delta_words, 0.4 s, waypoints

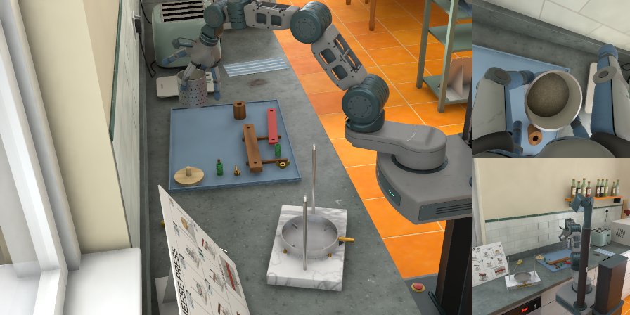R -191 849 1834, -40 90 20, 45 0 90, 87, tips 0 -52 157, 107 0 151, 0 54 157, -98 0 156. Base. Camera 1927, -3 53 85, 100 6 0

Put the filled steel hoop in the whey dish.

R right 31 up 81 near 98 tipnear 1 ccw 4 close 14t500525494i495500502m500462489r500500500 B500500500
